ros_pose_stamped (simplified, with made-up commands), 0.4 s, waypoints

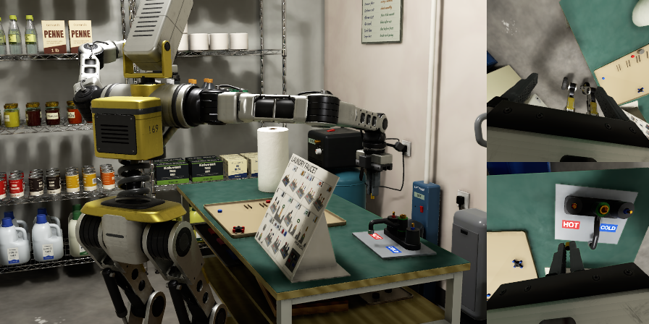R 342 -594 151, 0 1 -100, -58 -82 -1, 9. L 511 264 410, 0 0 -100, 2 -100 0, 110. Base. Camera -1358 -988 581, 88 43 -19, 44 -90 -2
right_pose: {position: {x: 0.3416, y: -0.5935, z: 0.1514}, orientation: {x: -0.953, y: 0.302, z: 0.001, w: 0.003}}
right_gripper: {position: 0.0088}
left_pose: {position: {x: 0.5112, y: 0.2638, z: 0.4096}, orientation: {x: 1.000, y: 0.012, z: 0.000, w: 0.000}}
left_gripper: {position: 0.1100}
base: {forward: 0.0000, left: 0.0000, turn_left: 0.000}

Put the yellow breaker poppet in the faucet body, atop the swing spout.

right_pose: {position: {x: 0.3264, y: -0.6799, z: 0.1389}, orientation: {x: -0.954, y: 0.301, z: 0.000, w: 0.001}}
right_gripper: {position: 0.0000}
left_pose: {position: {x: 0.5111, y: 0.2639, z: 0.4094}, orientation: {x: 1.000, y: 0.012, z: 0.000, w: 0.000}}
